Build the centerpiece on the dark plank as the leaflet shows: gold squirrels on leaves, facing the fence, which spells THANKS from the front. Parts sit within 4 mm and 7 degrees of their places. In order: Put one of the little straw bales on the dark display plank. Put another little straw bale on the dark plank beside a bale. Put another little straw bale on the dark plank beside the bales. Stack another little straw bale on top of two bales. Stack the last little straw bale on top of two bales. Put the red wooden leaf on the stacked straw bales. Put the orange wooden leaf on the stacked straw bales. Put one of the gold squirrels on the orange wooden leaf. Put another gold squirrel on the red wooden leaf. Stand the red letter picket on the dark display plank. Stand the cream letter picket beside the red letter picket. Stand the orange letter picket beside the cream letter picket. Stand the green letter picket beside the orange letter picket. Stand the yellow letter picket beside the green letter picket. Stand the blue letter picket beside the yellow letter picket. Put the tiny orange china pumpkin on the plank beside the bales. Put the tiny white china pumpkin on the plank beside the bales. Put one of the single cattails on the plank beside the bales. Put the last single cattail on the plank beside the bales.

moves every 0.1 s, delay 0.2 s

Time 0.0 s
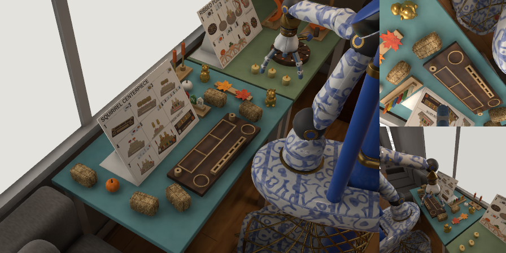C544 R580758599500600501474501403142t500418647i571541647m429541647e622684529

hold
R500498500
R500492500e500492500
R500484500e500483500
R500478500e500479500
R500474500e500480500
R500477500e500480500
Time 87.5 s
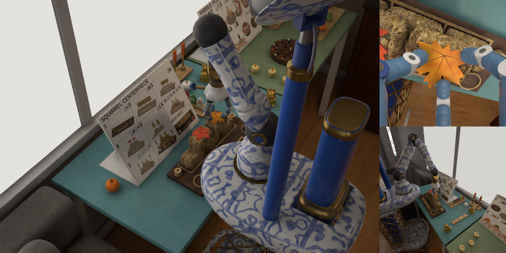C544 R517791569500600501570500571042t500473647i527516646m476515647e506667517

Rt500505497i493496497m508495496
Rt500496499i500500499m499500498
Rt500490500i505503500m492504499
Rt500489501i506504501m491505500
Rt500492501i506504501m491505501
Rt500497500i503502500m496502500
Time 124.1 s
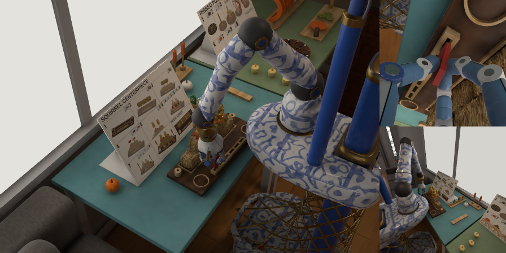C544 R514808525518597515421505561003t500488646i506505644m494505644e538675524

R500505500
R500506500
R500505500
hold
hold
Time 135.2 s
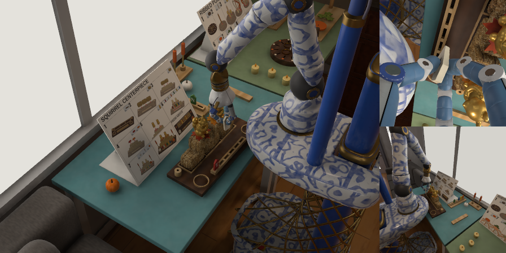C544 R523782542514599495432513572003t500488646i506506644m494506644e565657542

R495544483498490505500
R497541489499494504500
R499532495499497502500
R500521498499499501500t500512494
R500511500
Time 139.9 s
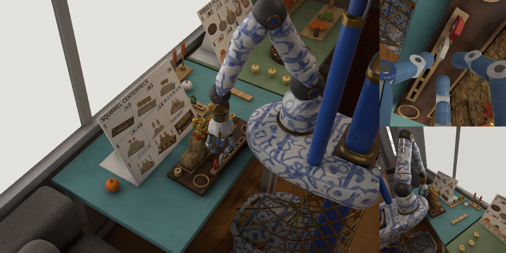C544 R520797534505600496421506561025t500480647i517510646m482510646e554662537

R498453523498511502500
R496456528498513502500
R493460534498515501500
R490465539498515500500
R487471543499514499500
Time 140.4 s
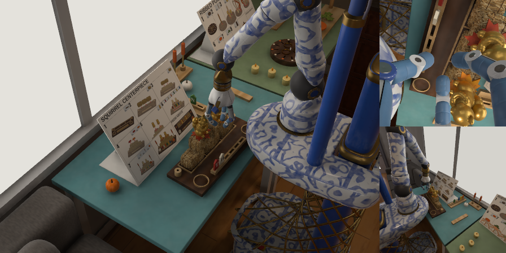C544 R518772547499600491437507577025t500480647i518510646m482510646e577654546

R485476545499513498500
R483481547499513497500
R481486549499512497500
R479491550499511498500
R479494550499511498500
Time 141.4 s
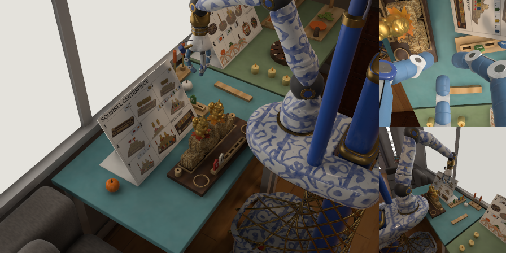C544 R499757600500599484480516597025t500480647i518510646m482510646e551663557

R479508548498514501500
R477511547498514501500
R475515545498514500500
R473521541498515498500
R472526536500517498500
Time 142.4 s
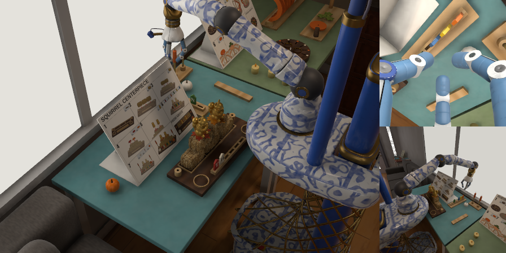C544 R470784639498599488543512589025t500480647i518510646m482510646e523704586

R489542497507510500500
R494532498504505500500
R497522499502502500500
R499511499
R500503499
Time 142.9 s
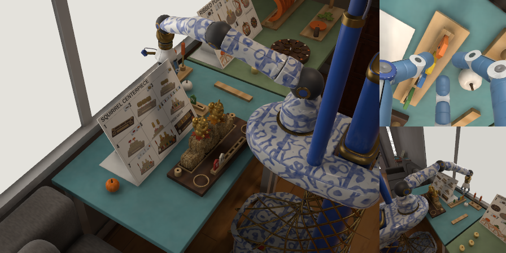C544 R465802639498600496554504584025t500480647i518510646m482510646e517714583

hold
hold
R501506500
R501513500501501501500
R500517501e497508498
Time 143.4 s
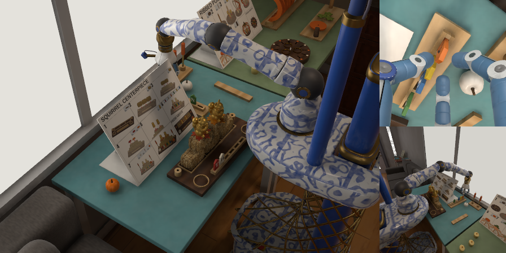C544 R465804639498600497554504584025t500480647i518510646m482510646e517715583

R500517500e497510499
R500515500e498509501
R500512500e500506501
R500506500e499504500
hold
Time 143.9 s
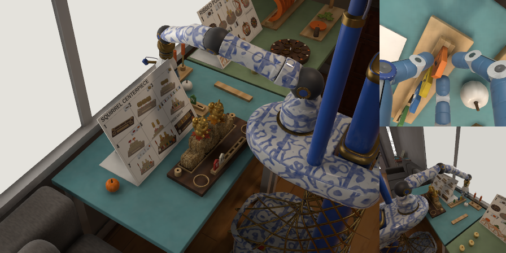C544 R465812639497600498555504583025t500480647i518510646m482510646e516719583

hold
Rt500503500i498499500m502499500
Rt500506500i496498500m504498500
hold
Rt500506500i496497500m504498500
Rt500506500i496497500m504498500
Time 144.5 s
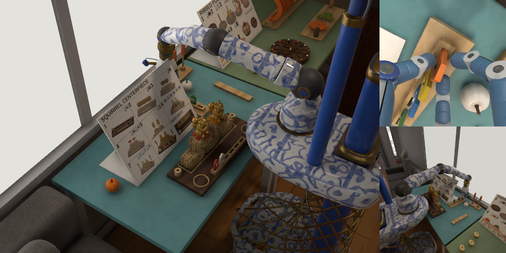C544 R466813639497600498555504583018t500484647i515509647m485509646e516720583

Rt500505500i496497500m504498500
Rt500500499i500499500m504497500
Ri500500499m504497500
Rt500500499m505496500
Rt500502499i498499499m501499499
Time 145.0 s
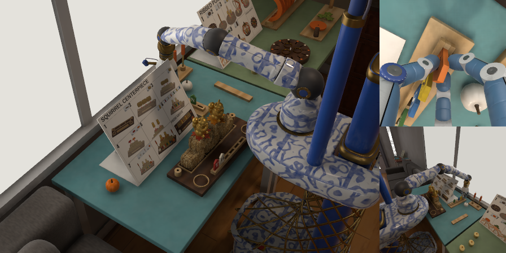C544 R466812639497600498555504583012t500486647i513508647m489507647e516720583

Rt500508497i492495497m506496496
Rt500513494i487492493m511492492
R500499500t500515493i485490491m514490490
R500496500i489491492
R500492500t500514492i491491493m510490492
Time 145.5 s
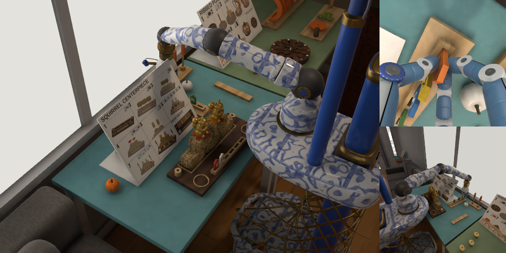C544 R465812639497600498555504583004t500488647i507506645m494506645e516720583

R500488500t500513493
R500486500m509489493
R500487500
R500489500
Ri489491492m512491491
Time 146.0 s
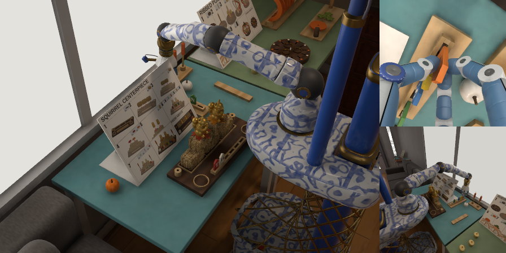C544 R466807639497600498555504583003t500488646i507506644m494506645e516716582

R500498500
hold
hold
R501490500
R501479500
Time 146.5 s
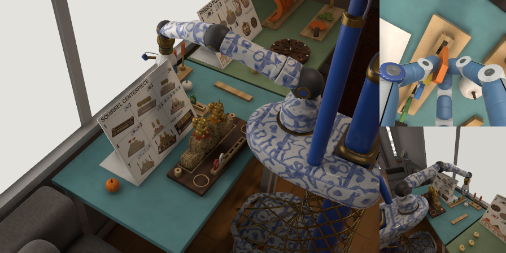C544 R466805639497600498555504583003t500488646i507506644m495506645e517715582

R501471499
R500467500
R500461500
R501455500
R502453499
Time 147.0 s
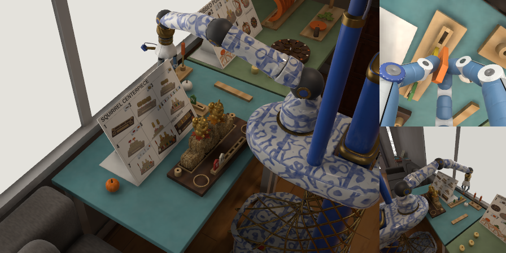C544 R466789639496600498555504583003t500488646i507506644m495506645e519707580

R502453499
R502453499m511490492
R504454498
R508463494
R512474491
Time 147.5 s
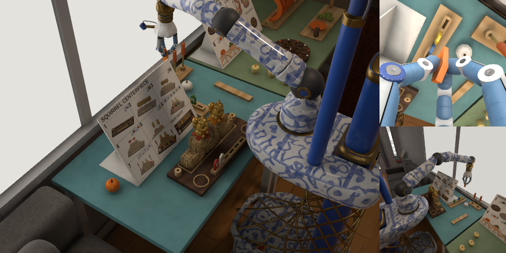C544 R467762638496600498556504583003t500488646i507506644m495506645e524696579

R511490491e503486487
R508504494
R504506497
hold
hold
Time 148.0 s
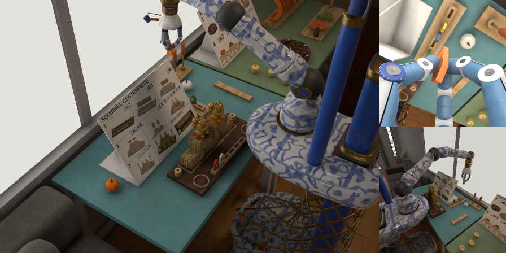C544 R472758635496600497556504583003t500488646i507506644m495506645e526689574

hold
B499499500
R500500500 B490498500
B477497499
B469496499
B470496499
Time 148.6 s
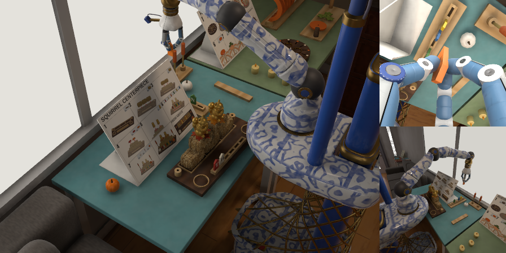C544 R476758633497600497556504583003t500488646i507506644m495506645e530690572

B482498499
B490497500
B487492500
R502499500 B479487498
B478485498
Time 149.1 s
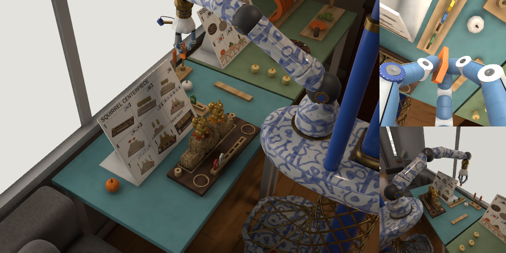C544 R485758629497600497556504583003t500488646i507506644m495506645e541690568

B484489499
B495496500
B507498500
Rm510489492 B516495499
B518494499
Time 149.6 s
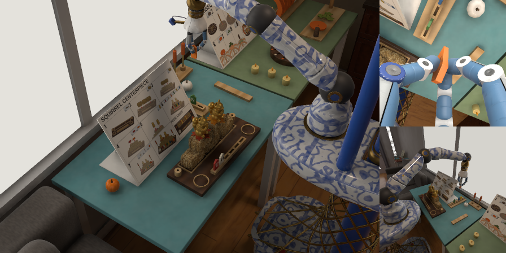C544 R495757630496600498556504583003t500488646i507506644m495506645e548690570

B514496499
hold
hold
hold
hold
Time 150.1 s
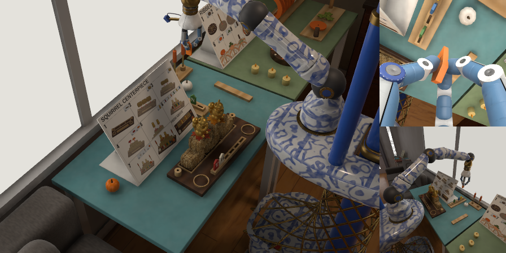C544 R491758636497600497556504582003t500488646i506506644m494506645e545690575

hold
hold
R503494493500498500500
R505490485500495500500
R510492472500491500500
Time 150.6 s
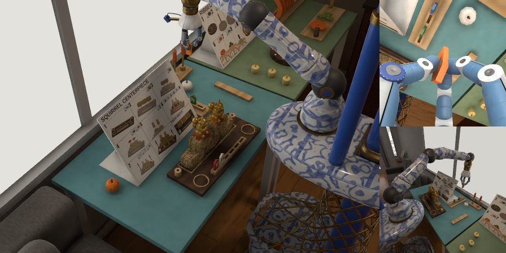C544 R491757635497600497556504583003t500488646i506506644m494506645e545688573

R514497461500486500500
R517498453501481500500m512491492
R518499450501478499500
R518499450500477499500
R517500450500475499500
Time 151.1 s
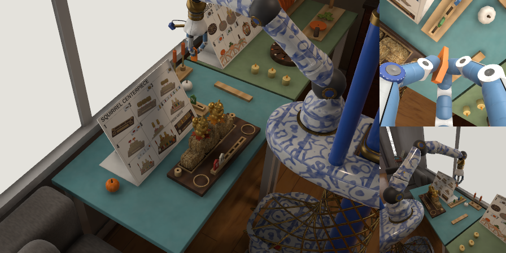C544 R498755616496600498533503594003t500488646i507506644m495506645e555673557

R518500449500473499500
R518500449500473499500
R518500450499473498500
R518501450499472498500
R517504450499473499500
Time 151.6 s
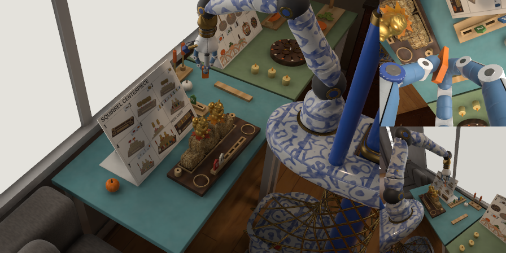C544 R509755585499600497479503598003t500488646i507506644m495506645e572661547

R517508451499475499500
R517514453499476499500
R516519454499478500500
R515526458499482500500
R513533463499485499500
